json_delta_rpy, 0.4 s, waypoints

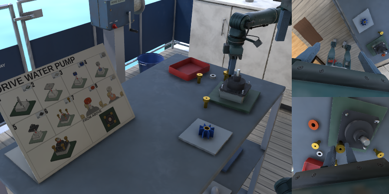R 400 -392 963, 0 0 -100, 22 97 0, 26. L 472 89 1267, 0 0 -100, 0 -100 0, 110. Base. Camera 859 672 1510, -8 -85 -53, -100 9 1

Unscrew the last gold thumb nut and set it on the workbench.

{"right": {"position": {"x": -0.1, "y": -0.3, "z": 0.1}, "rotation": {"roll": 0.0, "pitch": 0.1, "yaw": 17.7}, "grip": 0.00}, "left": {"position": {"x": 0.0, "y": 0.0, "z": 0.1}}, "base": {"forward": 0.0, "left": 0.1, "turn_left": 0.0}}
